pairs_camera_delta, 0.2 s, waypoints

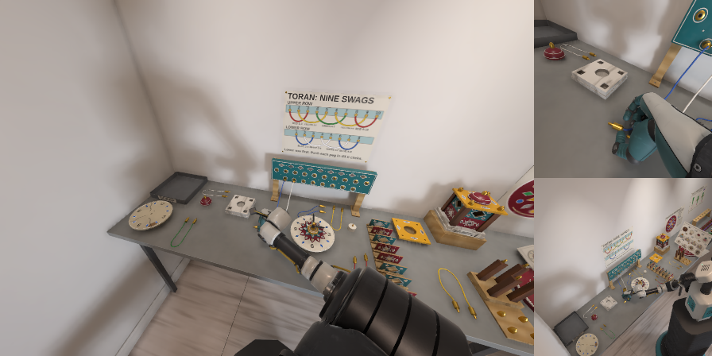R -39 232 865, -40 73 55, 6 -58 81, 11, tips 18 28 107, 18 66 108, 6 44 74, -10 40 66, -22 39 60. Base. Head -45 35. Camera 717, 0 -82 -58

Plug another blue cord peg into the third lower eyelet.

position x=-6 y=+20 z=+24 rotation rx=+0.0 ry=+0.0 rz=+0.0 grip=+1 thumb thumb_x=+0 thumb_y=+1 thumb_z=+0 index index_x=+0 index_y=+0 index_z=+0 middle middle_x=+0 middle_y=+0 middle_z=+0 ring ring_x=+0 ring_y=+0 ring_z=+0 little little_x=+0 little_y=+0 little_z=+0 | base forward=+0 left=+0 turn_left=+0.0
